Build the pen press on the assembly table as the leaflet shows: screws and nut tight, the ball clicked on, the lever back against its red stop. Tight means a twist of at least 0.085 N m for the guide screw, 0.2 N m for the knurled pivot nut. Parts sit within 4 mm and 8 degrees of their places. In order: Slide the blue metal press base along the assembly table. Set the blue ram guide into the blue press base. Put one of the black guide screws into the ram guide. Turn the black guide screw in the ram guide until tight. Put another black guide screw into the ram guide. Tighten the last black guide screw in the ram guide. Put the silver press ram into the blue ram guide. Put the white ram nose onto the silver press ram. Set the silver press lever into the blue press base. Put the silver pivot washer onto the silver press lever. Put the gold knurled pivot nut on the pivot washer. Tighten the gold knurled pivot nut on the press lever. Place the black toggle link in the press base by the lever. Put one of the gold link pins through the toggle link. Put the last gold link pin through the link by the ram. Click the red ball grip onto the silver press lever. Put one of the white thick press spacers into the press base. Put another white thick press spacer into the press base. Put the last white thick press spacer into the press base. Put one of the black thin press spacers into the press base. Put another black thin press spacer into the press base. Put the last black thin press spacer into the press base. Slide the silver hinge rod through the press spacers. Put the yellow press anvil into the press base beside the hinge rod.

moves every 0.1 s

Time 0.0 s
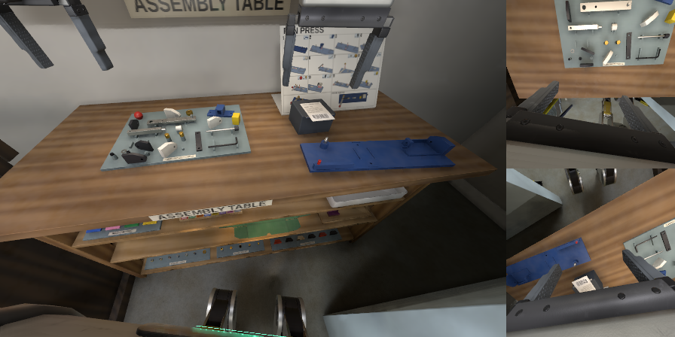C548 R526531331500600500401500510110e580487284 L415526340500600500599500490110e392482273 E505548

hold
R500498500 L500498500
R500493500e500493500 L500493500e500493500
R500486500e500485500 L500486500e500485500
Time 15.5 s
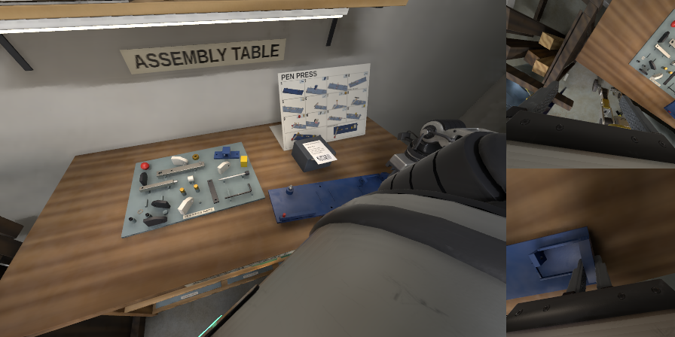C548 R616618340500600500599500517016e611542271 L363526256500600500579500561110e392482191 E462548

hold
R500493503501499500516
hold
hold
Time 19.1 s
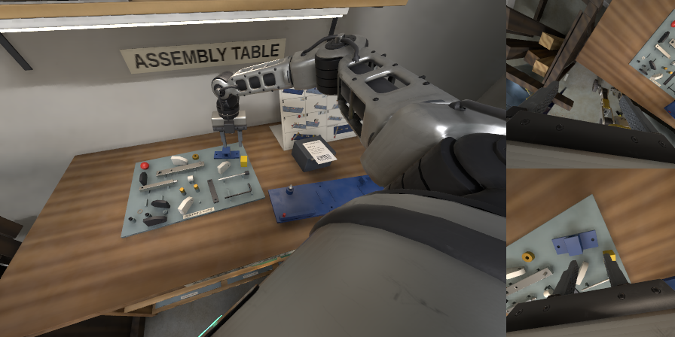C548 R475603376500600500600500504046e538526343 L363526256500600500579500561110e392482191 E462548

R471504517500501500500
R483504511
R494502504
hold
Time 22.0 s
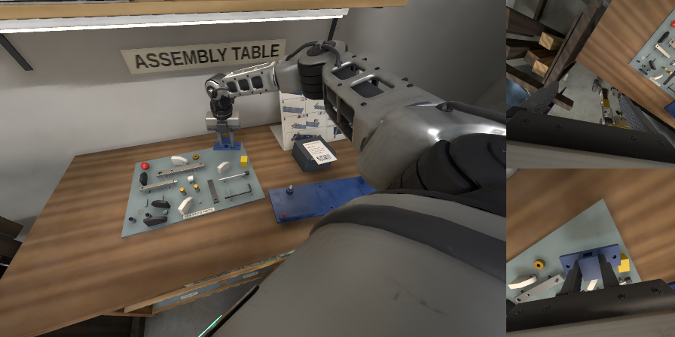C548 R473604378500600501600500496030e531528343 L363526256500600500579500561110e392482191 E462548

R537489477500516500500
R540495474500517500500
R539498474500518500500
R539499474499518500500
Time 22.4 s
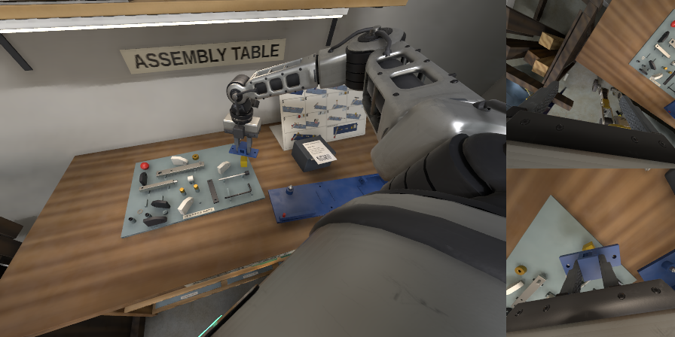C548 R490603366500600502595501470030e552524342 L363526256500600500579500561110e392482191 E462548

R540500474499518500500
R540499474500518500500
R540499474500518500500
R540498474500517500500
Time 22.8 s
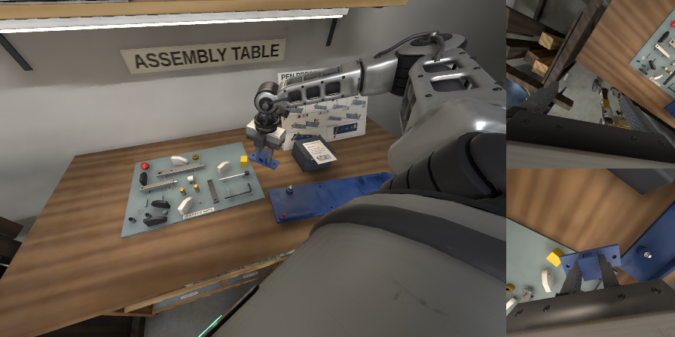C548 R508603355500600502584501445030e571524335 L363526256500600500579500561110e392482191 E462548

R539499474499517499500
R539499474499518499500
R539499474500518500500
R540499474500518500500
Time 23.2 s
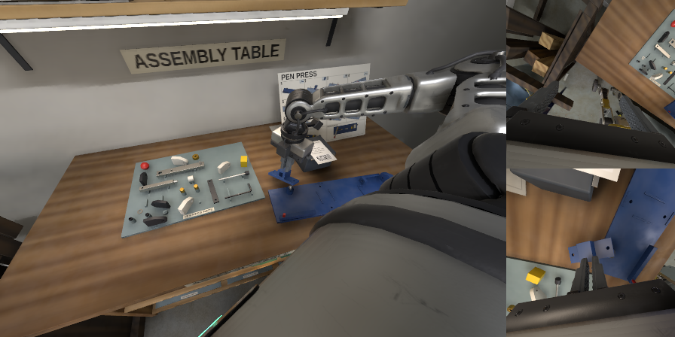C548 R525602343500600502566501425000e589528322 L363526256500600500579500561110e392482191 E462548

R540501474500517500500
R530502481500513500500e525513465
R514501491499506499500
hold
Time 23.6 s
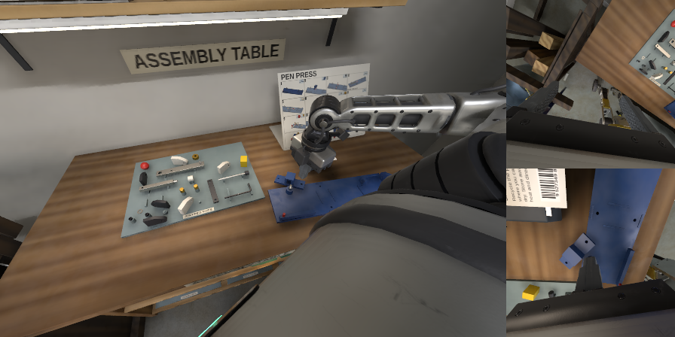C548 R535602337500600502553501415000e601533309 L363526256500600500579500561110e392482191 E462548

hold
R497502504498494501540
R495504508496487501540
R494505509495485501527
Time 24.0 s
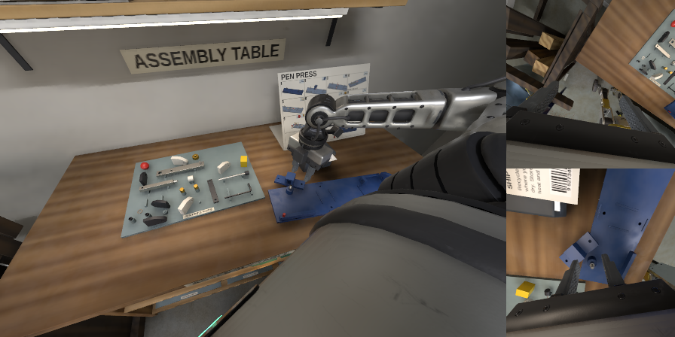C548 R534603339500600497564498423046e599532311 L363526256500600500579500561110e392482191 E462548

R493505509495485501500
R494505509495484501500
R494506509495484501500
R494506509495485501500
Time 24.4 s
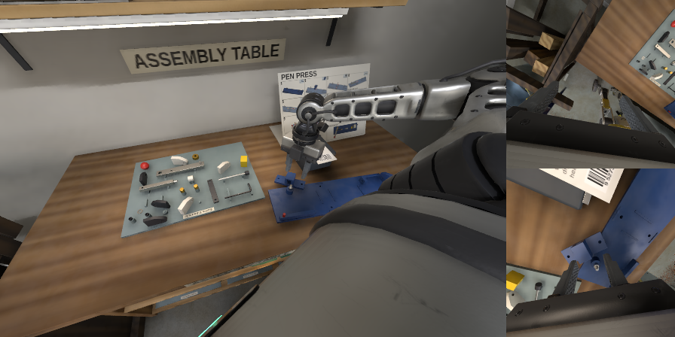C548 R531606343500599489580494440046e594530318 L363526256500600500579500561110e392482191 E462548

R494505510495485500500
R495504510495485500500
R495504508495486501500
R497503505497492501500
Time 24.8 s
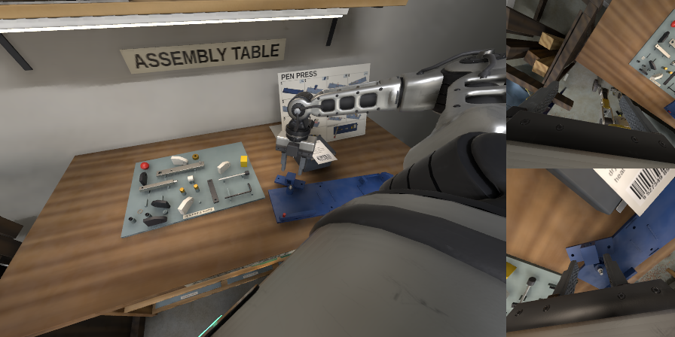C548 R529608347502598482591491459046e588528324 L363526256500600500579500561110e392482191 E462548

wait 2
R500500500500500500500
hold
R500501500
R501508498
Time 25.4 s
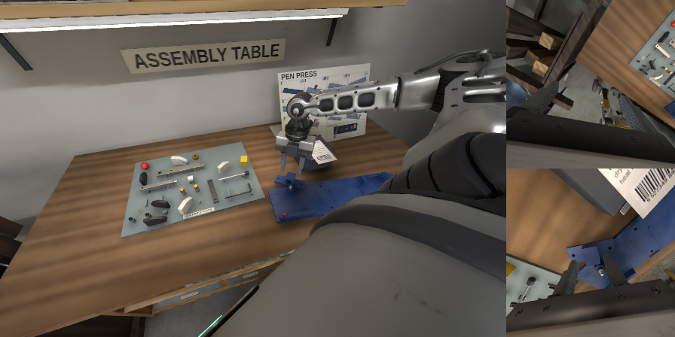C548 R529608347502598482591491460046e587528325 L363526256500600500579500561110e392482191 E462548

R502516496
R501518496
R501517497
R500513498
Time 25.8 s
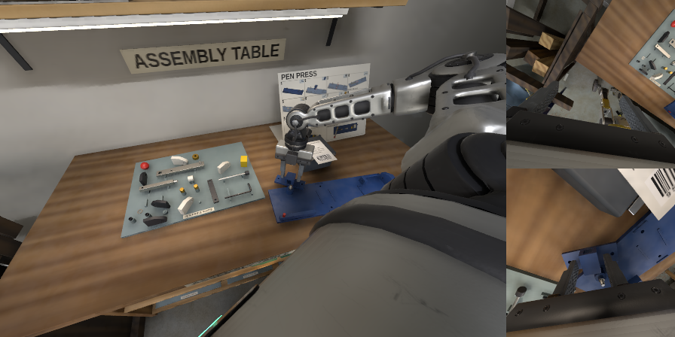C548 R530616345502598481591491460046e586529326 L363526256500600500579500561110e392482191 E462548

R500510498
R500507499
R500505499500500500460
R500502500500500500460
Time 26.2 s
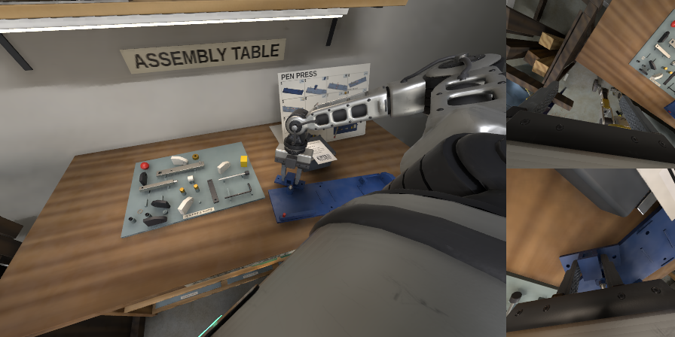C548 R529619345502598482591491460029e585530327 L363526256500600500579500561110e392482191 E462548

R500500500500500500463
hold
R500499500
R500489500
R501477499
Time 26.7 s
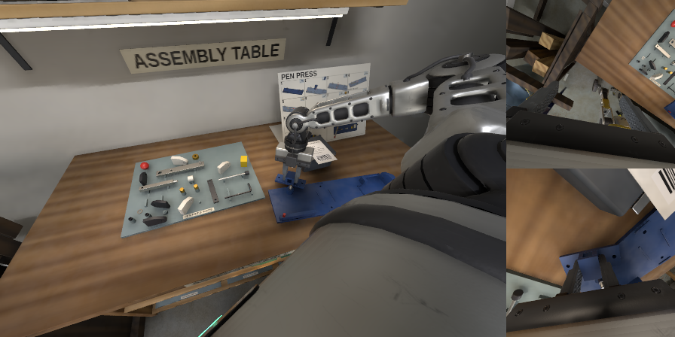C548 R530616345502598481591491460030e585530326 L363526256500600500579500561110e392482191 E462548

R502466497501502500500
R506462492501506499500
R518473480502515499500
R529488470504524498500
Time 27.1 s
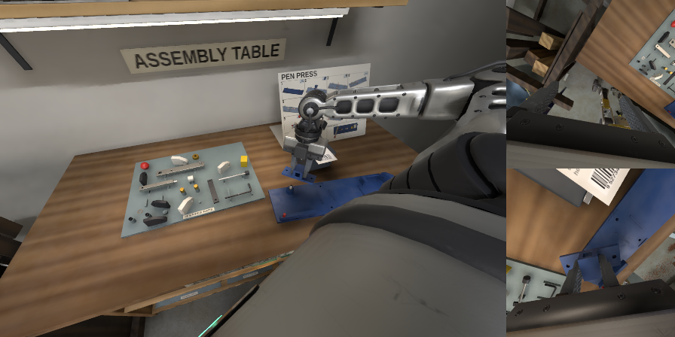C548 R535603338500599485583491445030e595530317 L363526256500600500579500561110e392482191 E462548

R535496471506532497500
R537499478507537497500e530514444
R536500487507539497500e523512447
R533503494506538498500e516508454
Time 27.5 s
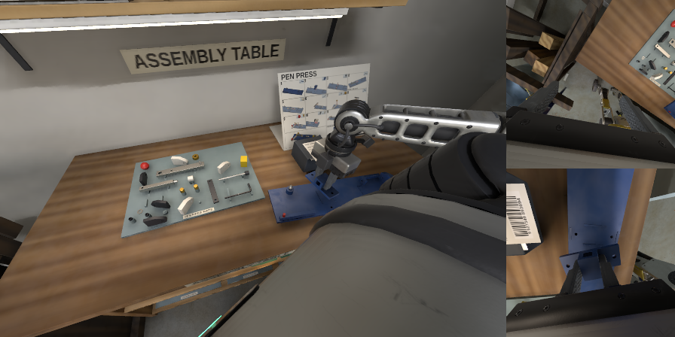C548 R551603330499600496540497408030e608535293 L363526256500600500579500561110e392482191 E462548

R526512497505529498500e508504470
R516520499503518498500e503502487
R508523500501509499500e500501499
R502520500e499500504
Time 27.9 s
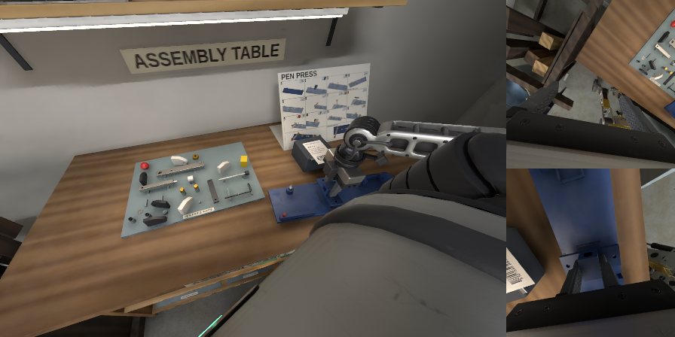C548 R557612329500600500516500401030e610536285 L363526256500600500579500561110e392482191 E462548

R500511499
hold
R500499500
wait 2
R500500500
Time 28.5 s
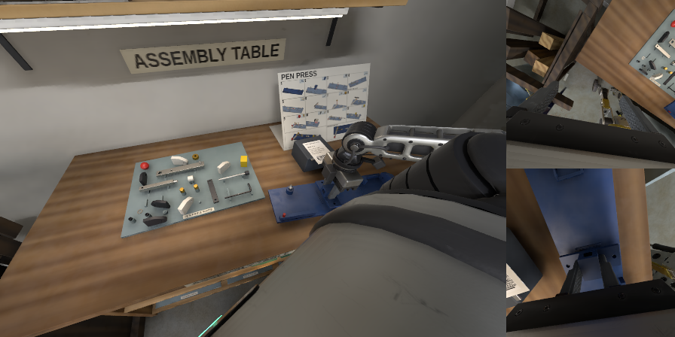C548 R557614329500600500517500401030e610536286 L363526256500600500579500561110e392482191 E462548

R499502500
R499505500
R500507500
R500506500
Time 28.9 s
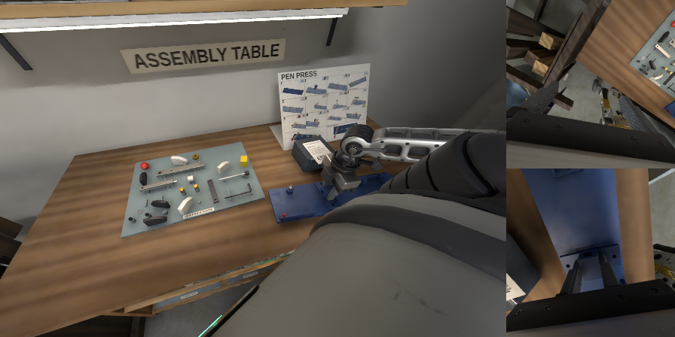C548 R557617329500600500517500401030e610536287 L363526256500600500579500561110e392482191 E462548

R500504500
R500502500
hold
hold
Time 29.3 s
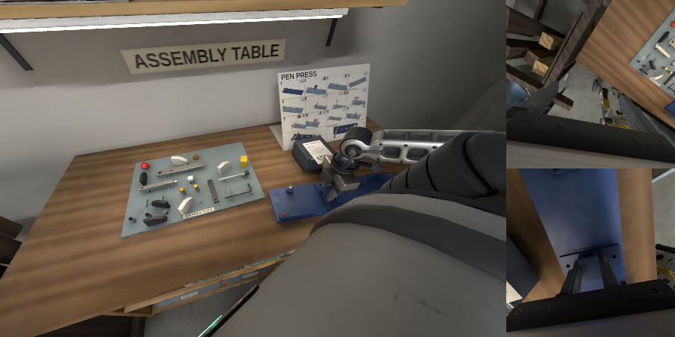C548 R557618330500600500517500401030e610536288 L363526256500600500579500561110e392482191 E462548

R500502500500499499510
R500502500500499499509
hold
hold
R500499500
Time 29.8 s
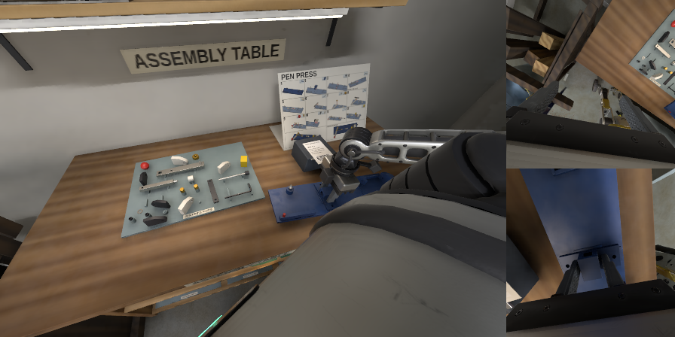C548 R557618330500600500517500402039e610536288 L363526256500600500579500561110e392482191 E462548

R500488500
R499476500500500500495
R490470499500497500500
R477472497500492500500
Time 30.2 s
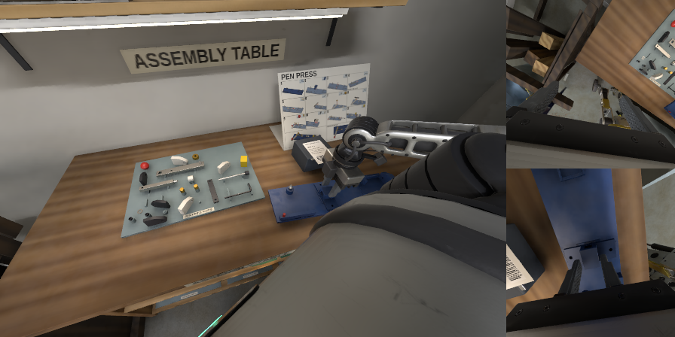C548 R555609329500600500519500402034e610535286 L363526256500600500579500561110e392482191 E462548

R462484495500487500500
R450495494499483500500
R446500493499481500500
R446500493500481500500
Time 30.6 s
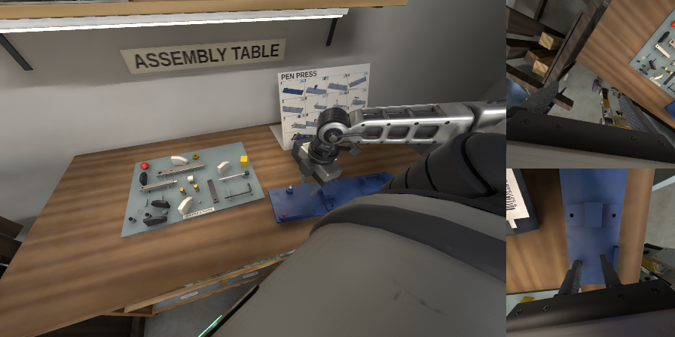C548 R535605327501600500542500409034e602532306 L363526256500600500579500561110e392482191 E462548

R446500492500481500500
R445500492500481501500
R445500493500481501500e441488546
R446500493500482501500e438486539
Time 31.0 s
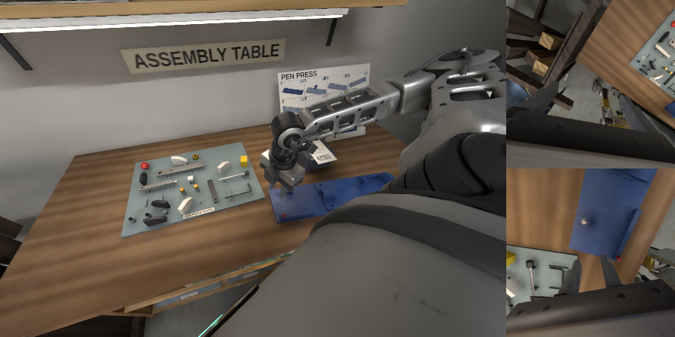C548 R511605324501600500567500425034e579528331 L363526256500600500579500561110e392482191 E462548

R446500493500481501500
R446500493500481500500
R445499493500481500500
R446499493500481501500
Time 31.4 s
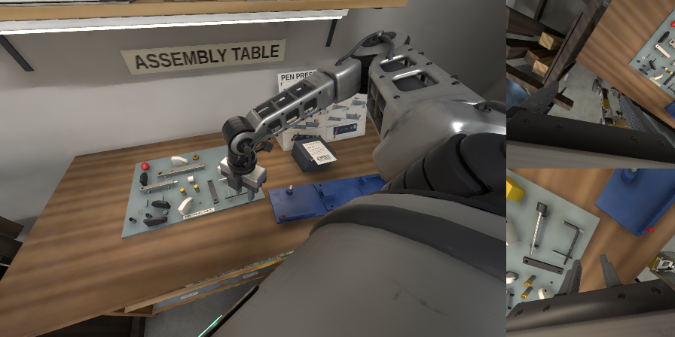C548 R487606321501600500585499448034e551525342 L363526256500600500579500561110e392482191 E462548

R446500493500481501500e445499504
R446500492500481501500e445500499
R445499493500481501500e448501495
R446500493500482500500e449502491
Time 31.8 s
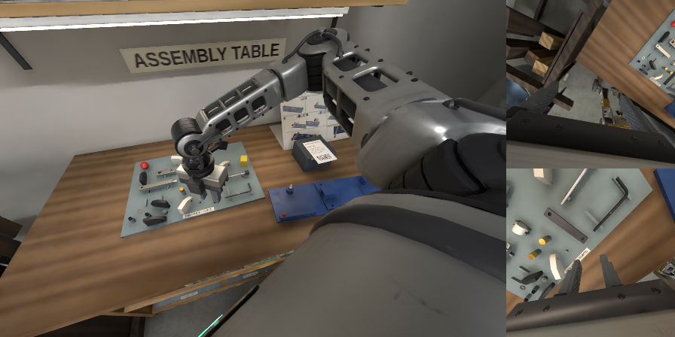C548 R463605318500600500597500475034e526524342 L363525256500600500579500561110e392482191 E462548

R447500493500482500500
R446500493500481501500
R446500493500481501500
R446500493500481501500
